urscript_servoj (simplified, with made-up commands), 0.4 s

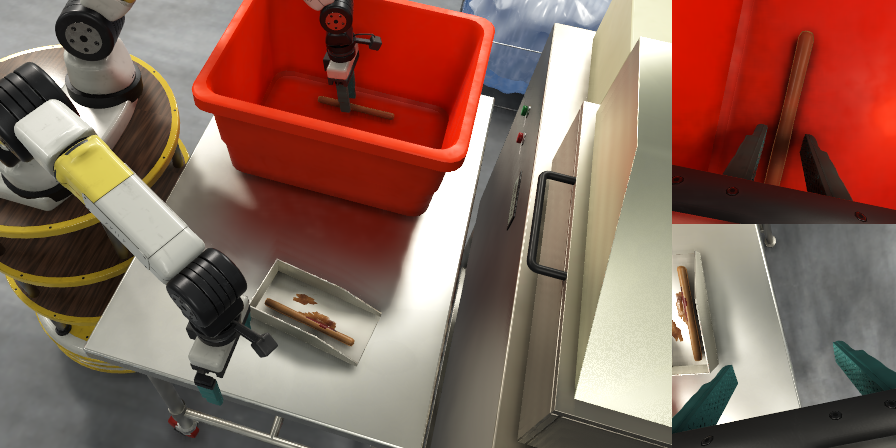R joints 23 37 -4 64 -6 75 -24, 642 -452 1047, 0 0 -100, 0 -100 0, 110. L joints 16 36 -3 100 -7 32 -13, 629 329 873, 16 0 -99, 0 -100 0, 40. Camera 865 -743 1982, -12 53 -84, 96 28 4
right: servoj([0.3991, 0.6450, -0.0644, 1.1237, -0.1081, 1.3037, -0.4234])
right: rq_move(0)
left: servoj([0.2793, 0.6364, -0.0542, 1.7521, -0.1220, 0.5536, -0.2319])
left: rq_move(162)

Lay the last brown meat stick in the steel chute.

left: servoj([0.2810, 0.6561, -0.0555, 1.7540, -0.1230, 0.5298, -0.2310])
